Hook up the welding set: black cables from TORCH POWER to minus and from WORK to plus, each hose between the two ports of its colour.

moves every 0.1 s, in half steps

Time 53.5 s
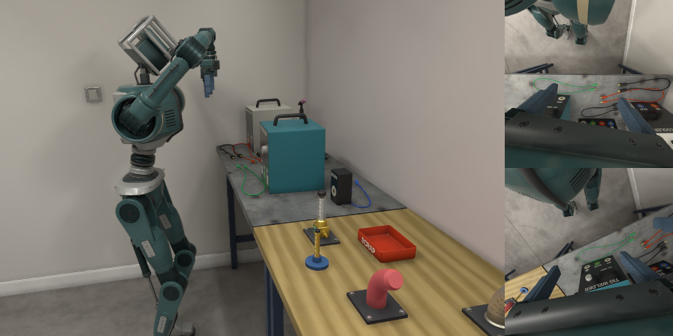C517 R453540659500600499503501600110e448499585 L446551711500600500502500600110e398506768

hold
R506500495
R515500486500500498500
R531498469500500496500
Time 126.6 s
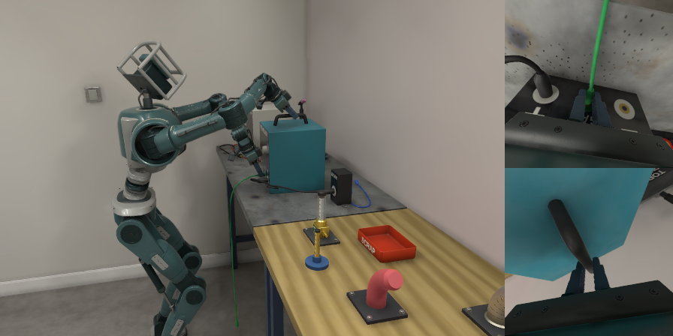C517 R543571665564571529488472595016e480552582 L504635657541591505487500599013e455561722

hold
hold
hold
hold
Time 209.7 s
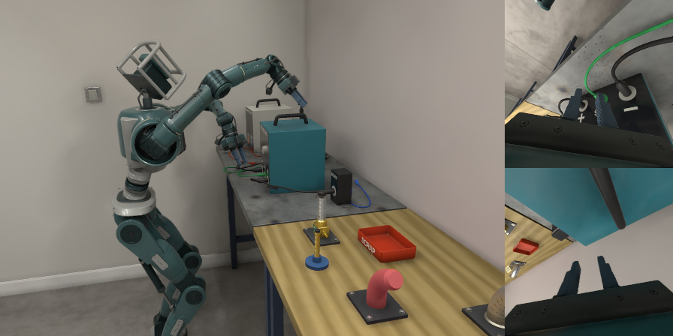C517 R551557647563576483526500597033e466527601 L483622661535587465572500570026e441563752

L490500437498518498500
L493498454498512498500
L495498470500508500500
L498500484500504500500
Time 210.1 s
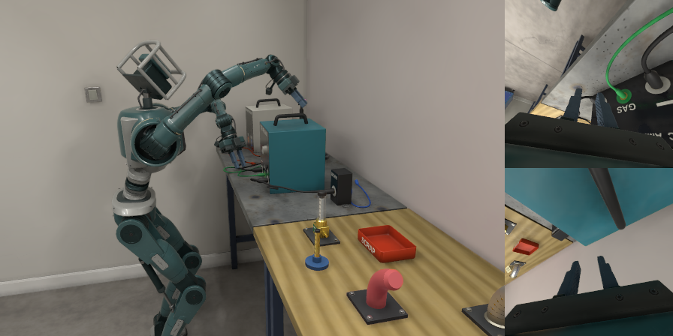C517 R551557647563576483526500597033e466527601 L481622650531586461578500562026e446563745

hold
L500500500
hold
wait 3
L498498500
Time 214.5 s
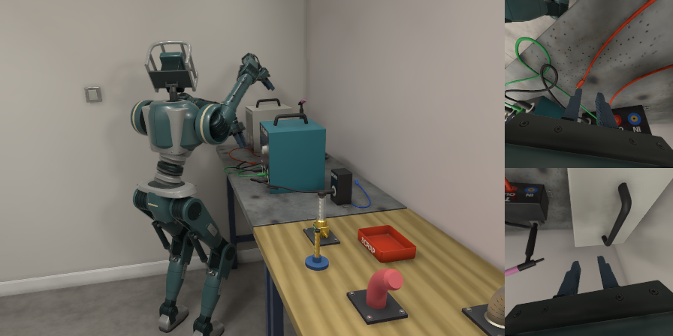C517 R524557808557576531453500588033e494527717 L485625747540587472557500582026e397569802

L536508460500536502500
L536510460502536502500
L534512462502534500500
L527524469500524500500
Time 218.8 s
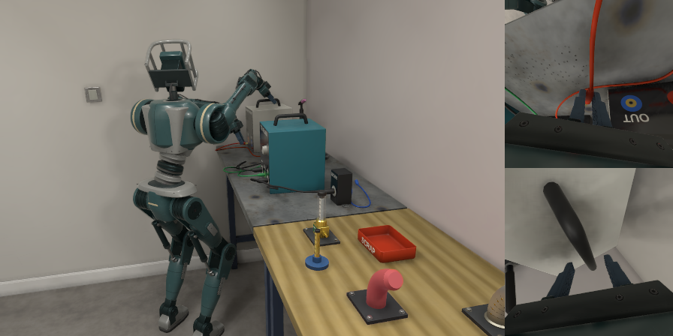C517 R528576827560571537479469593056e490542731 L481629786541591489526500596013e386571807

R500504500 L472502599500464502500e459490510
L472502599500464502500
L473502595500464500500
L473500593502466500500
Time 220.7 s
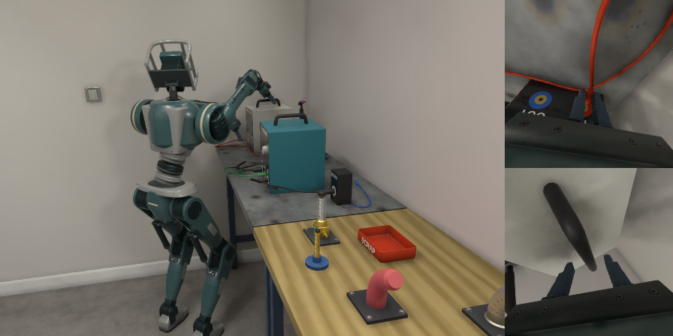C517 R528576827560571537479469593056e490542732 L478635826540591509479500598013e382573808

R497500508500500500460 L518504500
R498500502500500500460 L516500502
R500500500500500500460 L516500502
L516500502
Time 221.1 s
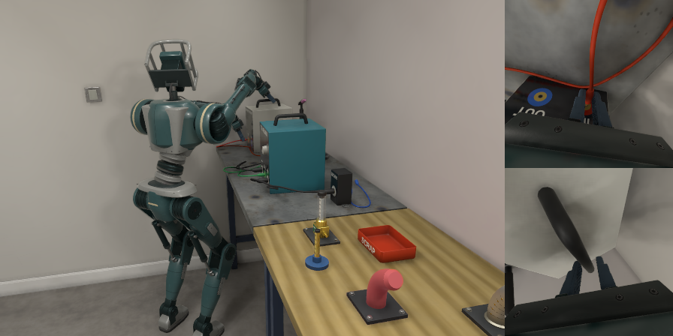C517 R528576828560571537479469593023e489543733 L482635826540591509479500598013e386574807

R500502500 L515500505500500498500
R496504502 L517500504
hold
L510498503
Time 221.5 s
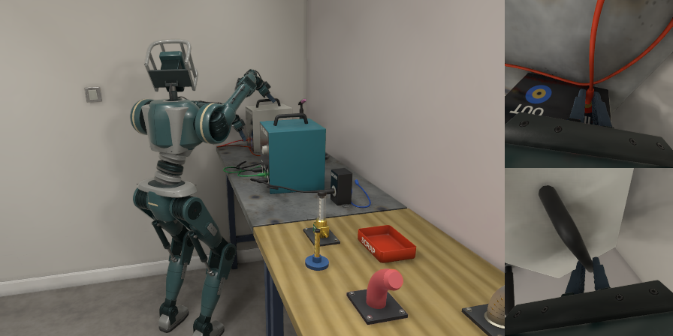C517 R528576828560571537479469593016e489543733 L484636827540591509479500598013e388575806

hold
hold
R494508505 L519500504502500496500
R492514505 L529500507501500494500
R490518505 L535498509
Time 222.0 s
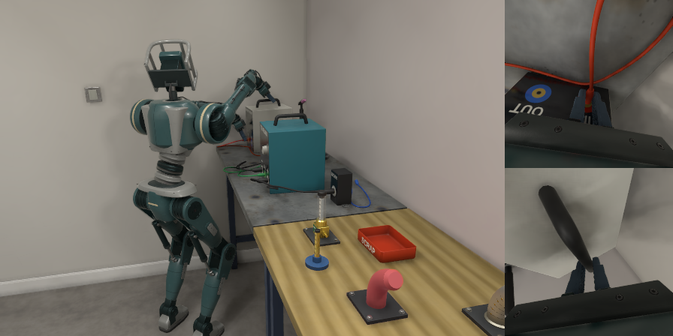C517 R528576828561570537479469593016e489544733 L484636827540591508479500598013e390575806

R486522505 L539498510503500492500
L537498506
L531498505503500490500
hold
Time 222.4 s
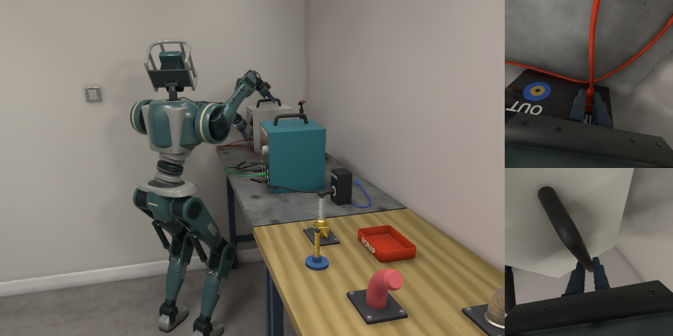C517 R529576828563569537481468593016e489544733 L487636828539591509479500598013e393576805

L524498504
R484514506 L514498501501500494500
R488506505 L502498498
R490502505 L496498496500500496500
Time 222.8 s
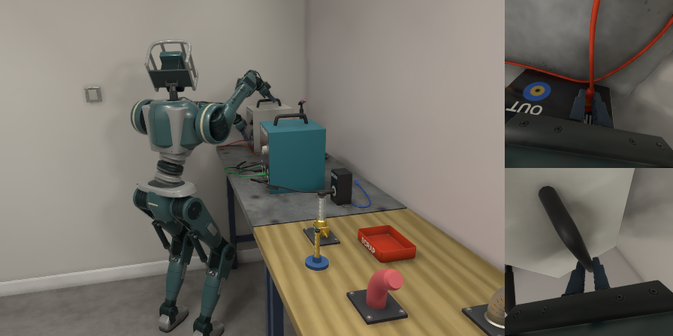C517 R529576828562569536480469593016e489544733 L487636828541591509479500598013e392575805

R492500503 L493498495
L491498495
hold
hold
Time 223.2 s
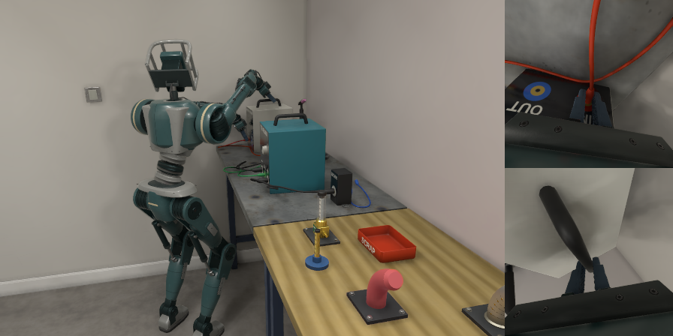C517 R529576828561570536480469593016e489543733 L487636828541591509478500598013e390576806

hold
hold
R494498505500498502517 L494498497498500502513
hold
hold
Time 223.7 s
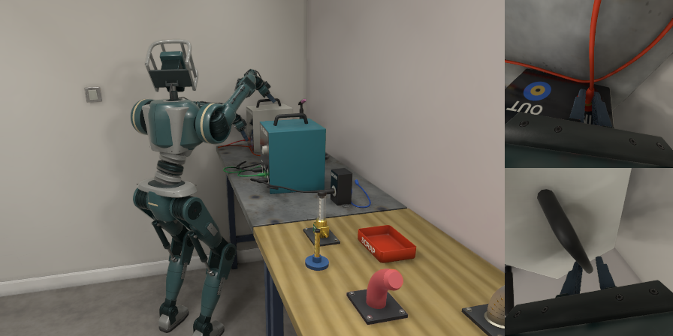C517 R528576829560571537480469593031e489544733 L487636828541591509478500598013e391575806

L492498497
hold
hold
hold
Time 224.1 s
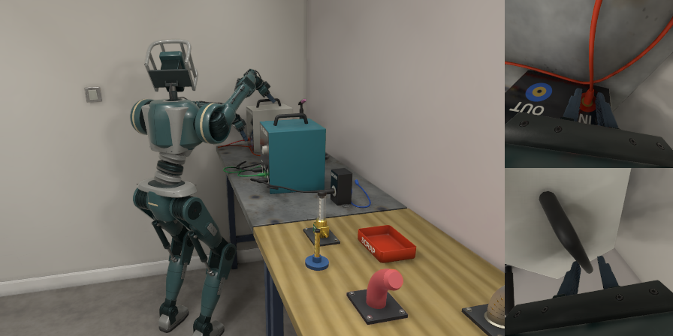C517 R528576829560571537479469593033e489544733 L486635827541591509478500598026e390575806

hold
R500494498 L496494498
R500484498 L490484497
R500464498500498498500 L476468496e471474509
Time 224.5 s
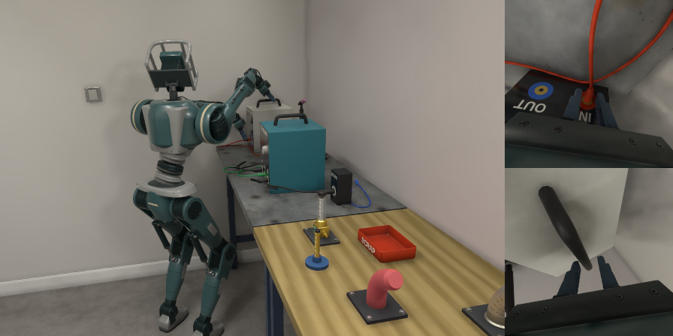C517 R528574828560571537479469593033e488544733 L484633827541591509478500598026e389574806

R495444494498492498500 L461452492500498498500e451460513
R490440485496484496500 L445438491502494496500e435460517
R487452475495476492500 L433430491503490494500e415462515
R487466469493470493500 L427424493503486492500e408458509
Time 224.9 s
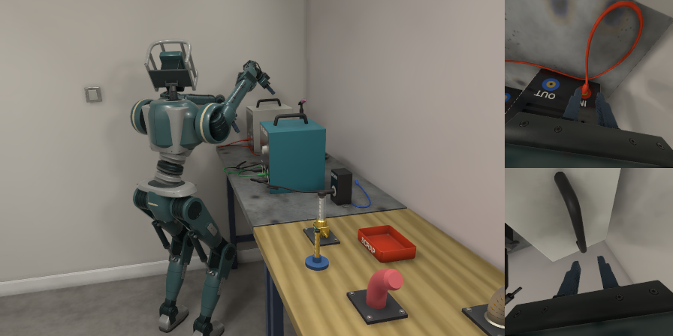C517 R526563824558570543466473590033e490537728 L472619825544589513473499596026e375566809

R484476465493468493500 L427424493501484490500
R484482465493468491500 L427424493501484490500
R484486465493468491500 L425426493503484490500
R484490465493468491500 L425426493503484490500
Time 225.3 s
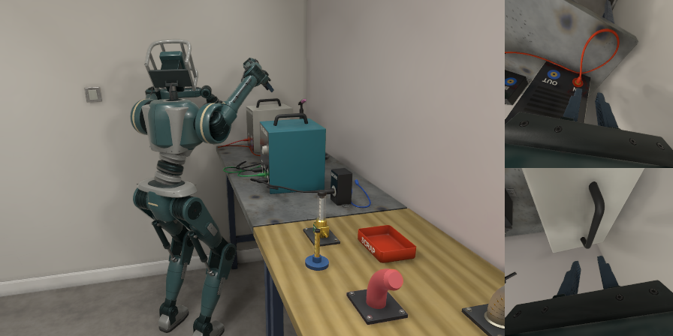C517 R523559817550569552443481580033e499529715 L455602824549585521461500592026e355559809

R485492467493466491500 L425426495503486492500
R485494467495466490500 L427424495503486492500
R484496465497468490500 L425424495505484491500e423480474
R482494466497468490500 L425424493505484491500
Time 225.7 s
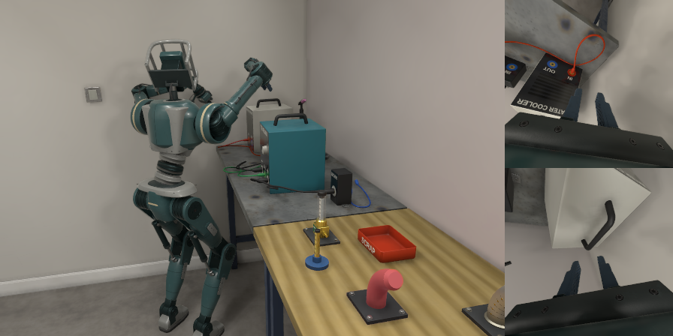C517 R519557810541567562424488564033e507527703 L439586824552580530451499587026e338555805

R482494466497468488500 L425424493505484491500
R483494468497468488500 L425426495505486491500
R483496470497468490500e523504451 L425426495505486491500
R487496471499470492500 L429428497505486491500
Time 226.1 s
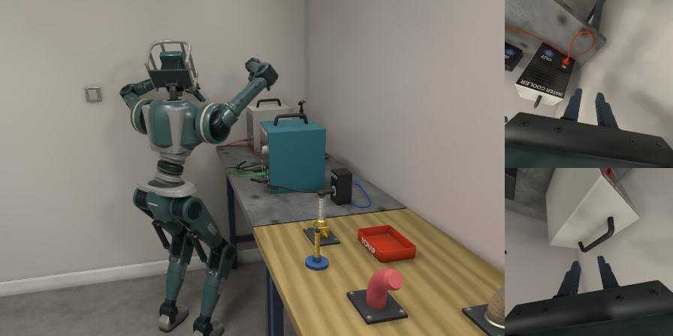C517 R515556802531565570410496543033e513528692 L423569823553575539441500581026e324555798

R489496475499476492500 L437436496505486491500
R492498481499482494500 L447446497503488494500
R493498489500488496500 L458458498504492496500
R495500494498494498500 L470470499502494498500
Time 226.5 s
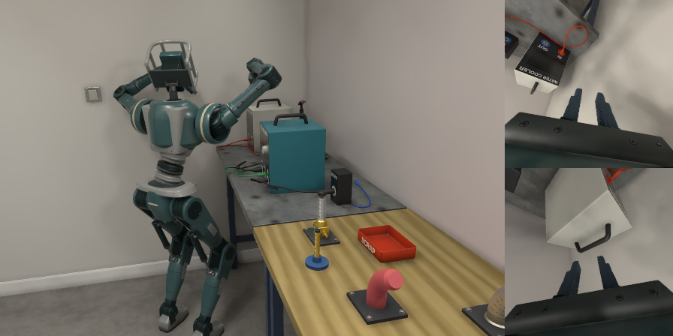C517 R513555799525564573405500532033e517530686 L412558822553571546435500576026e316556794

L480480500502496498500
R502502500500500500500 L490488501
L496496500
hold
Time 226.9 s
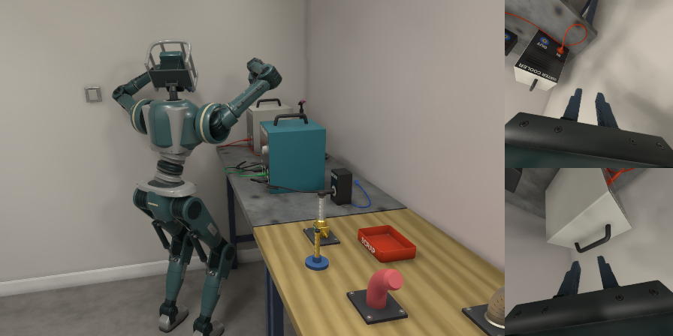C517 R514556799524564573405500532033e517530686 L410556822553571547434500575026e315556793

R500500500
hold
B499499499
B496494495
B493488489
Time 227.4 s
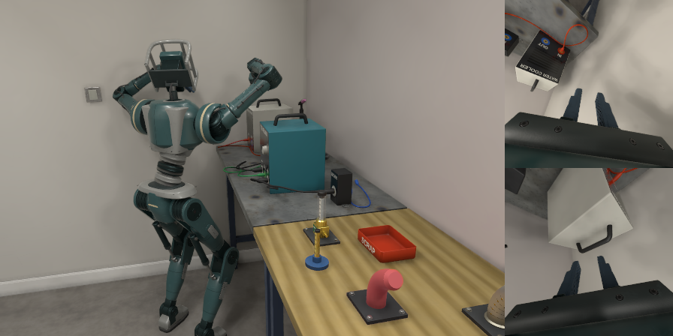C517 R515556796525564572405500533033e517530684 L411557821554571546435501576026e316556792

B490483484
B486478480
R500500500 B483473476
B481469472
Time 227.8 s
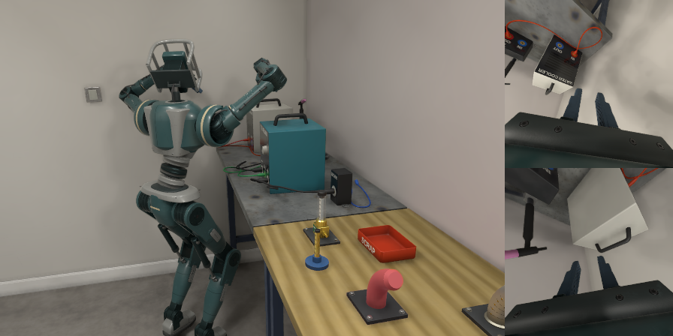C517 R526556778530564571408500539033e521530668 L425556809557571542440500580026e327556787

B479467469
B478466468
B478466468
B479466468
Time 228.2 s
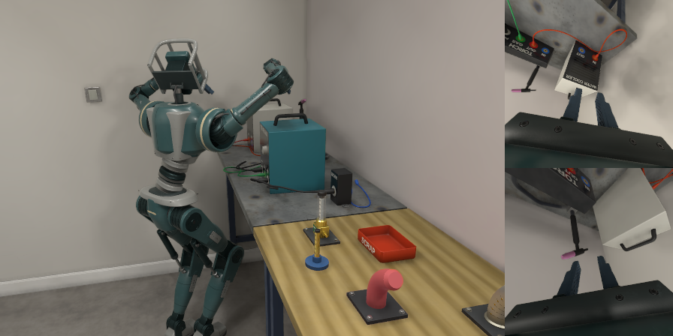C517 R541556749536564568412500547033e525530640 L443556790560571537448500585026e343556778

B480467470
B481470472
B483474475
B486478479
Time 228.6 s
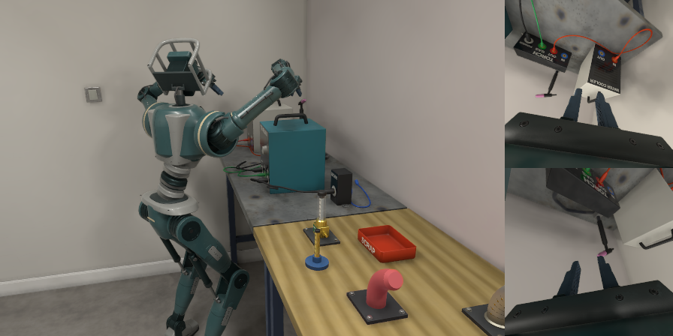C517 R551556723542564564416500555033e527530616 L457556772563571532455500589026e357556768

B490483485
B494489490
B497495495
hold
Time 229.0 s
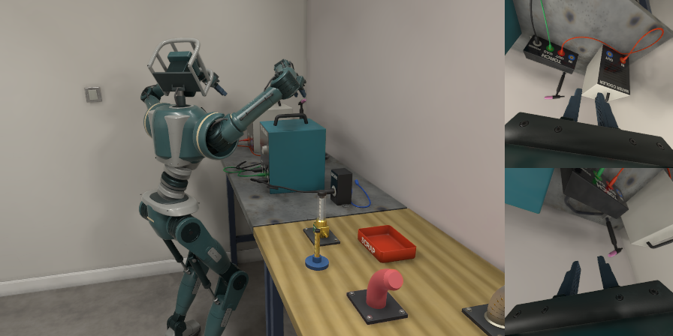C517 R554556715543564563418500557033e527530606 L461556766564571530457500590026e362556764

hold
hold
hold
hold
hold
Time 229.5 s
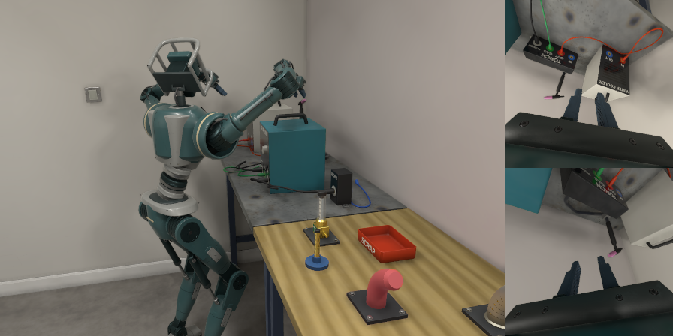C517 R554556715544564563418500557033e527530606 L461556767564571530457500590026e362556764

R505504493500496500500
R512508483498492500500
R527514467496486502500
R538518454494480503500
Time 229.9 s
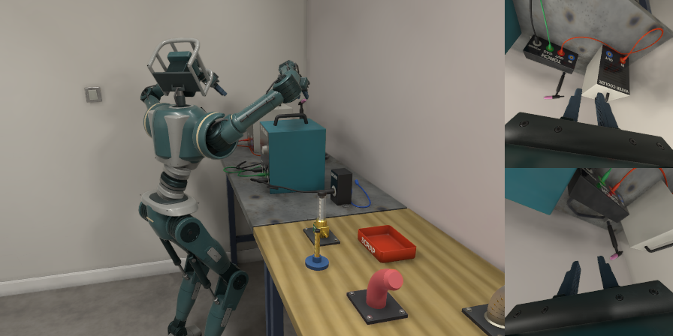C517 R558558710538566565413500550033e529533602 L461556767564571530457500590026e362556764

R548526441492474503500
R555532430490468505500e519550450
R559536426488466505500
R559540426488468503500
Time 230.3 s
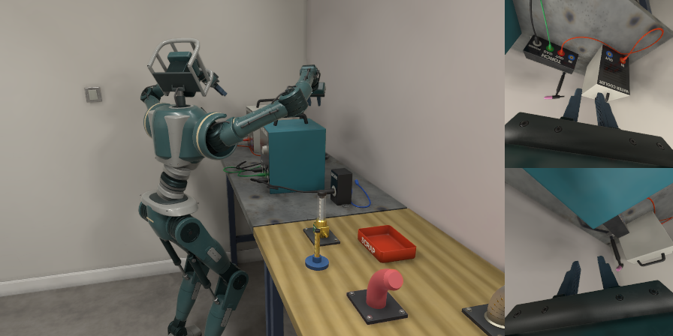C517 R570565695520572567404500529033e533544592 L461556767564571530457500590026e362556764

R555548428490468501500
R553558430490470501500
R552566435488472501500e509532489
R548568439488474499500e508526495
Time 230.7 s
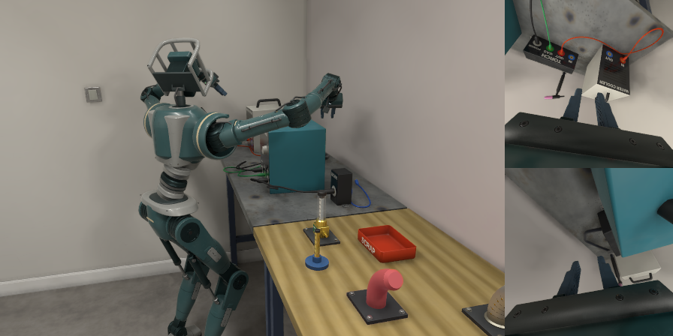C517 R581578681505577564400500507033e536553587 L461556767564571530457500590026e362556764

R546572439488476499500e508528497
R544576437490476499500e508528499
R540580440490478499500
R534582442490480499500
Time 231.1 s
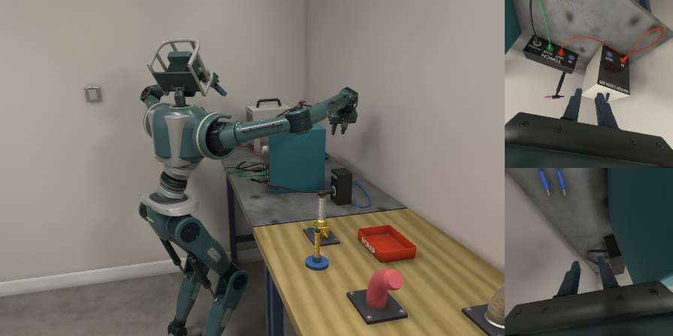C517 R590594667494582557400500490033e537559587 L461556767564571530457500590026e362556764

R528586443490484499500
R522590443490486497500
R521590444490486497500
R519588446490486497500e504526500
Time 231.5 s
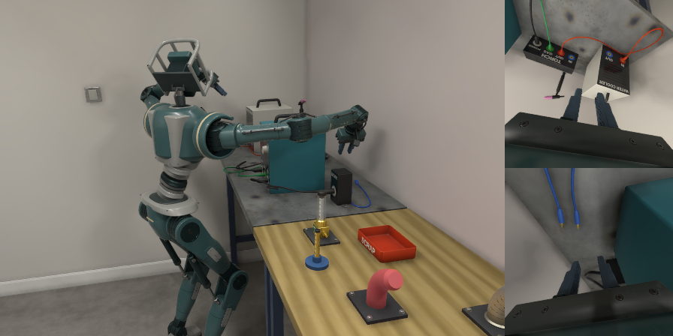C517 R595614655489586550402500479033e538567586 L461556767564571530457500590026e362556764

R518582454490488497500e502520504
R514576462492492499500e505518510
R508564479496494498500
R503552494
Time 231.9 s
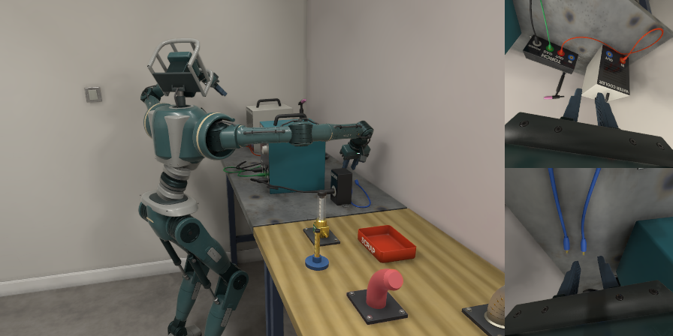C517 R598629648487588546404500473033e539571587 L461556767564571530457500590026e362556764

R500536504498498500500
R499522506498500500500
hold
hold
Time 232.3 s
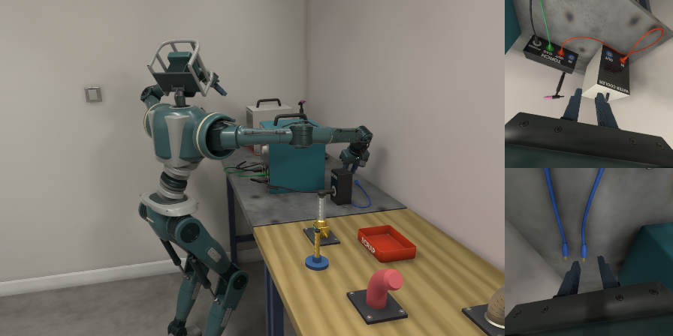C517 R597633649487588545404500472033e539573588 L461556767564571530457500590026e362556764

hold
hold
hold
R502506502504502502497
R505514506508504501500
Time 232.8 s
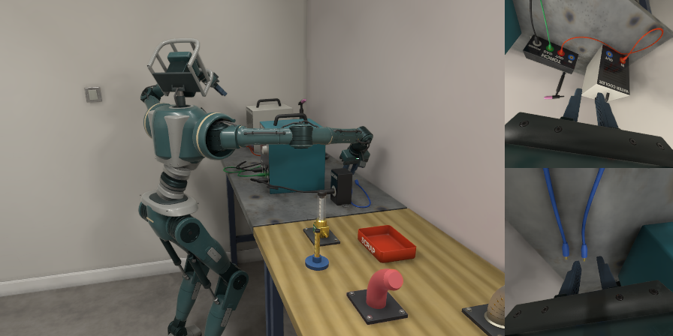C517 R598634649487587547404500473030e540574588 L461556767564571530457500590026e362556764

R505528514514506503500
R506538518519508504500
R504544518513506505500
R502542516506502501500
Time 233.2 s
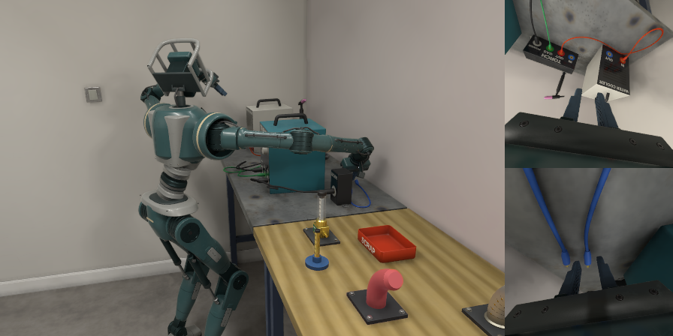C517 R599642653487582556403499478030e540579589 L461556767564571530457500590026e362556764

R499530512
R499520508
hold
hold
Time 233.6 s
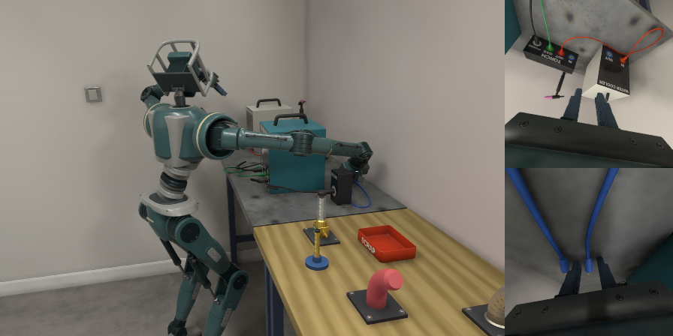C517 R598646654487582556403500478030e540582591 L461556767564571530457500590026e362556764

R500500500500500500470
hold
hold
hold
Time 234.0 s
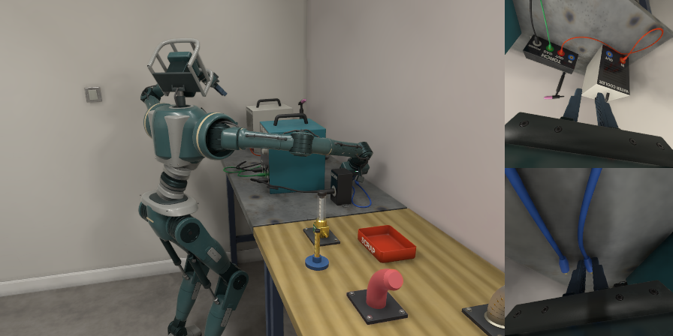C517 R598646654487582556403500477013e540582591 L461556767564571530457500590026e362556764

hold
hold
R500498500e500492500 L500496500e500494500
R500486500e500480500 L500484500e500484500
R500468500e500468498 L500470500e500470500
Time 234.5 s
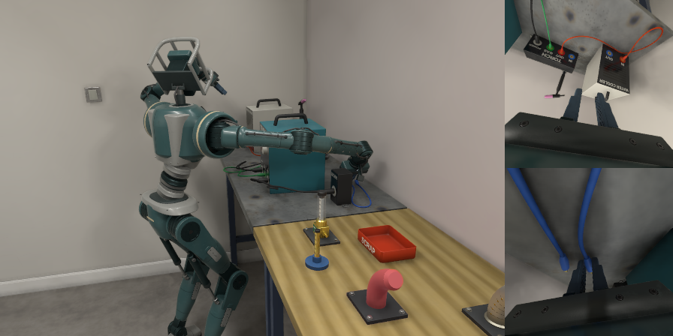C517 R598644654487582556403500478012e540580591 L461554767564571530457500590026e362555764

R498454500e500460496 L500456500e502460500
R498450500e500456496 L500452500e504458500
R500460500e500462498 L500460500e502464500
R500468500e500468500 L500468500e500468500
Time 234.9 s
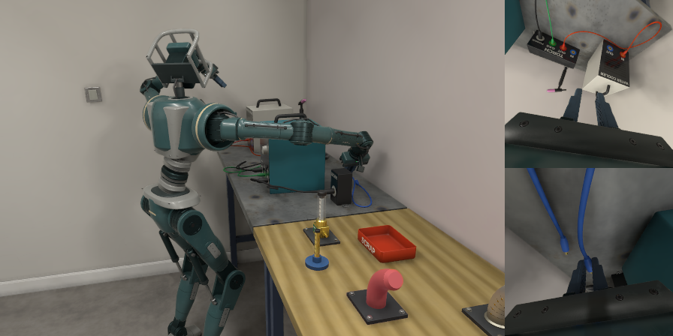C517 R598634654487582556403500478012e540571591 L461544767564571530457500590026e363546764

R500470500e500470500 L500470500e498468500
R500466500e500466500 L500466500e500466500
R500468500e500466500 L500468500e498466500
R500466500e500464500 L500466500e500464500
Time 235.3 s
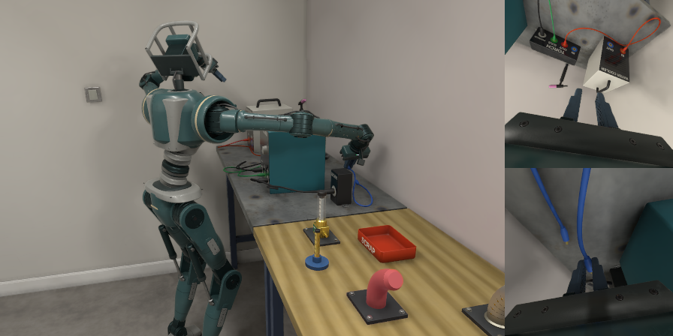C517 R598627654487582556403500478012e540564591 L461537767564571530457500590026e363539764

R500464500e500464500 L500464500e500464500
R500466500e500466500 L500466500e500466500
R500476500e500470502 L500476500e496472500
Re500482504 Le494484501
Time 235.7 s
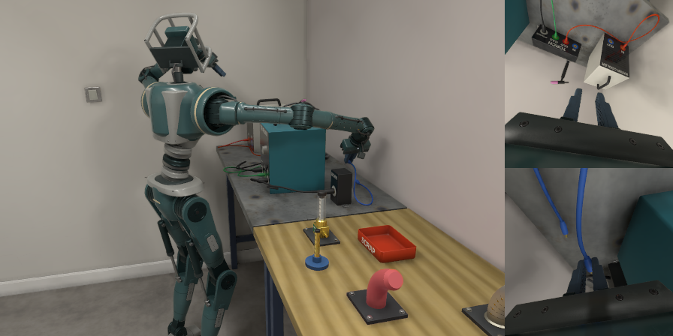C517 R598621654487582556403500478012e540557591 L461531767564571530457500590026e362532764

hold
hold
hold
hold
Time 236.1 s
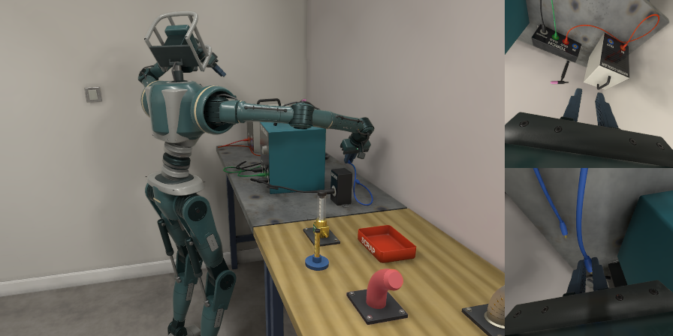C517 R598621654487582556403500478012e540556591 L461531767564571530457500590026e362531764

hold
hold
R500488504500504500500 L504508496500502502500
R497474510502508500500 L507520493498504504500
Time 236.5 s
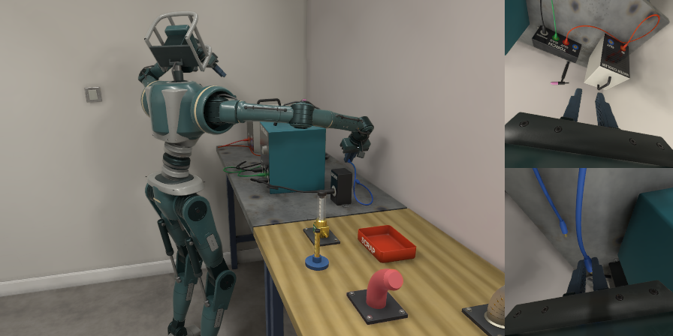C517 R598619655488581557402500479012e540556591 L462533766564571529458500591026e362531764

R496450519504514500500 L515538488497508506500
R495428527504518502500 L522554484495510511500
R492410537506524501500 L530572477495514515500
R490400541508528501500 L535584472496518517500
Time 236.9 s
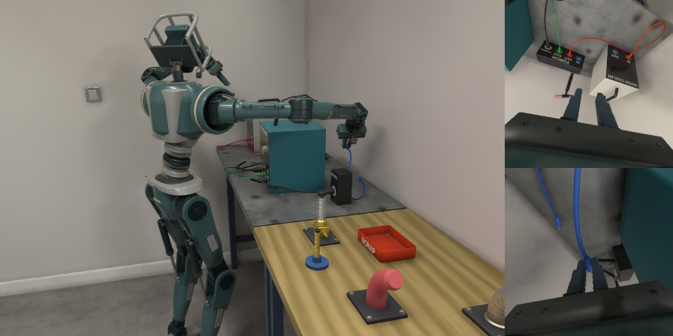C517 R597603662497579561400500495012e539550585 L467546762559578521467500594026e365532766

R490394541508528501500e490458477 L535590472496518517500
R492394541506528501500e493452491 L535588472494518517500
R492394541508528499500 L536586474496518517500
R492394541510526499500 L534584477496516517500
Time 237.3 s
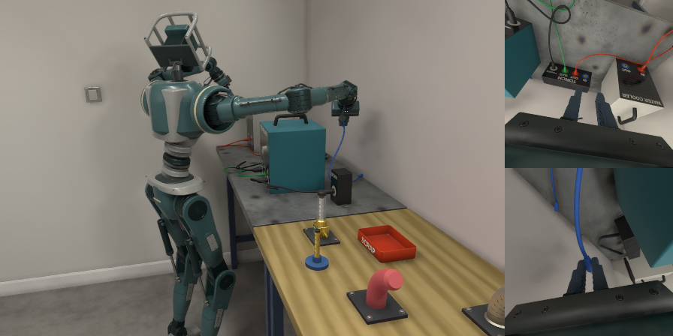C517 R595580670511575565401501516012e537541581 L475565756551585511480500598026e374534769

R490394539512522499500 L530574477497514514500e543502508
R490392539514518497500 L526562479497512512500
R490390537518514494500e494466505 L519548486499510510500
R490390537520510494500e495466507 L515538490499508508500
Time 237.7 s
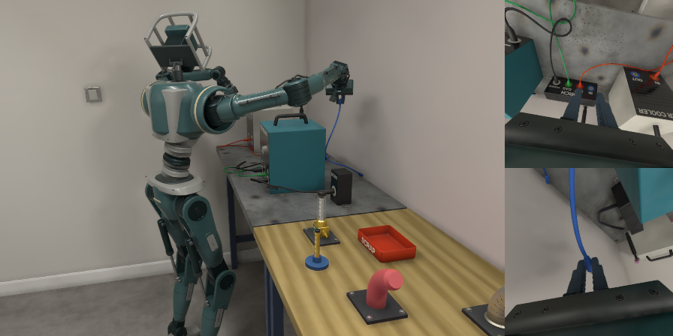C517 R593556679522567571404501528012e535534581 L480578752544590505488500599026e382535770

R490390537520510494500e495468511 L509526493499506506500
R492390537520510494500e495468515 L506516495
R489388535519510492500e496466517 L502506498500502500500
R489388535519510492500e494466519
